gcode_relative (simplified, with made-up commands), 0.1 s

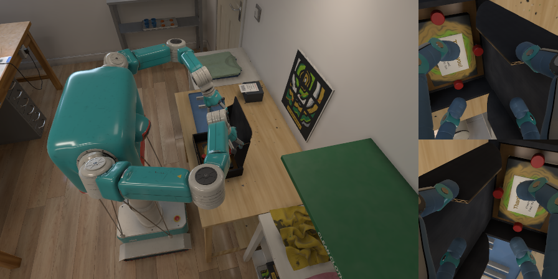R 491 -65 237, 33 16 -93, -78 60 -17, 71, tips 0 -43 124, 42 0 123, 0 42 123, -42 0 123. L 476 129 237, 35 -13 -93, 69 71 16, 70, tips 0 41 123, 42 0 123, 0 -42 123, -42 0 123. Base. Camera 296 -665 1058, 10 61 -78, 99 -16 0

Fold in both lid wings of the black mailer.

T1 G91 G1 X2.2 Y-10.0 Z6.8 A-0.7 B1.3 C3.2 S69.5
T2 G91 G1 X0.9 Y10.9 Z6.1 A0.4 B1.1 C-3.1 S68.3
